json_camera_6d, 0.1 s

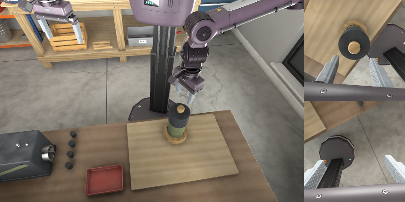R -314 -230 639, -2 62 78, -97 -19 13, 110. L 127 -20 708, -2 62 78, -60 -63 49, 56. Base. Camera 860, 2 -62 -78
{"right": {"position": [-0.314, -0.230, 0.639], "rotation": [-0.224, 0.762, -0.608, -0.974, -0.185, 0.127], "gripper": 0.110}, "left": {"position": [0.127, -0.020, 0.708], "rotation": [-0.798, 0.463, -0.386, -0.602, -0.632, 0.487], "gripper": 0.056}, "base": [0.000, 0.000, 0.000]}

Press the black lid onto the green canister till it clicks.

{"done": true}
